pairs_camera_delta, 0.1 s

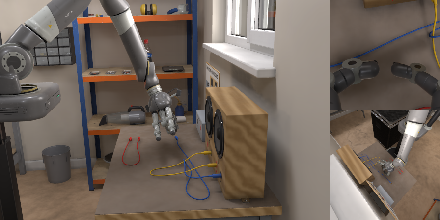R 38 92 1368, 43 90 -2, -26 10 -96, 16, tips 0 -21 157, 30 122 160, 0 19 160, -30 125 157. Camera 537, -3 -96 -26

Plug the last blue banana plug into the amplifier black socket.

position x=-12 y=-8 z=+47 rotation rx=-0.4 ry=+2.0 rz=+0.3 grip=-1 thumb thumb_x=+0 thumb_y=+0 thumb_z=+0 index index_x=+0 index_y=+4 index_z=-4 middle middle_x=+0 middle_y=+0 middle_z=+0 ring ring_x=+0 ring_y=+0 ring_z=+0
